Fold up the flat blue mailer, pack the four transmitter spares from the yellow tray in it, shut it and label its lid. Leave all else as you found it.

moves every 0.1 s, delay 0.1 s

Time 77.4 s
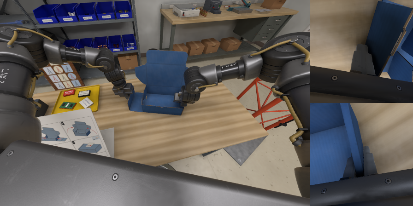C553 R543636353506588547599500487010e589540317 L459638357519598498598481490000e398541334 E510554

hold
hold
L501503501
L501506501
L503506501
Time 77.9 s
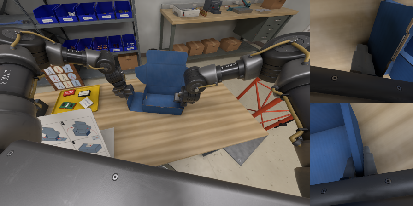C553 R543636353506588547599500487010e589540317 L459640357519598498598481490000e398543334 E510554

L505504501
hold
L505502501
L504498501
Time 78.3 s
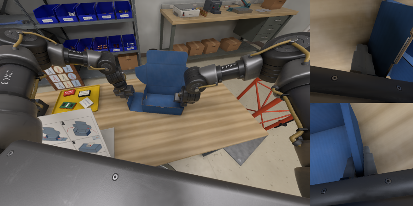C553 R543636353506588547599500487010e590541317 L460641357519598499598481490000e399543335 E510554

L504493501
L505488501499500498500
L507484501499500495500
L509481500499500491500
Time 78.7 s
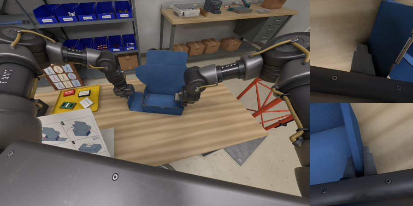C553 R543636353506588547599500487010e590540316 L460638357519598498598481490000e398542334 E510554

L512479500499500488500
L516479500499500486500
L520481501500500485500e482499490
L526485505509499488500
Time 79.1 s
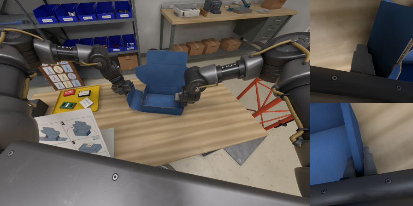C553 R543636353506588547599500487010e590540317 L463631356531595497594469491000e392541331 E510554

L531488511518497493500
L535489515524495497500
L533490516523495497507
L522486512516497493500
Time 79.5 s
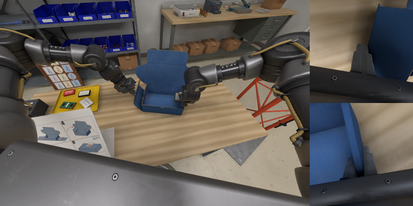C553 R543636353506588547599500487010e589540317 L472625359541590515591461487000e390540330 E510554

L511485506507500488516
L504485503500502484500
L504487502497503482514
L507491502497503484500
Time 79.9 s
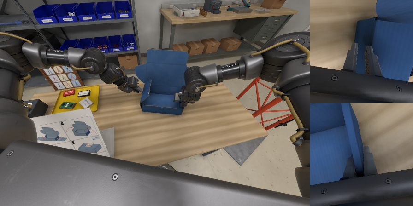C553 R543636353506588547599500487010e589540317 L478619362552581527586451482016e386543328 E510554

L510496501497503488515
L514501501498502493500
L515506501
L516511500502498506500e524496516
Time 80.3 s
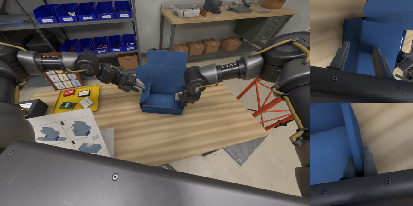C553 R543636353506588547599500488010e589540317 L481617362565572523576437482044e381548325 E510554

L515513500505496516500e539483524
L513514500507494525500e558472531
L510516500508493528497e570470531
L506516500509493528500
